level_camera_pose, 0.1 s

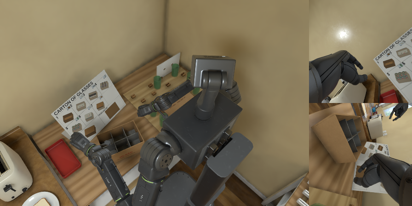R -70 1171 775, -26 86 44, -90 -5 -44, 8, tips 13 25 104, 13 55 105, 5 37 62, -9 34 56, -18 33 50. L -379 1016 529, -57 70 42, 57 71 -41, 9, tips 13 -24 104, 13 -55 105, 6 -37 62, -9 -34 56, -18 -33 50. Base. Camera 2173, 0 81 59, 100 0 0
R482793444474586544410495456008t500500500i500500500m500500500r500500500l500500500 L405754382443570542557571459009t500500500i500500500m500500500r500500500l500500500 B500500500

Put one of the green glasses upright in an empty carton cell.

R493793457473583549411498455008t500499501 L405754382443571542557571459009l499500499
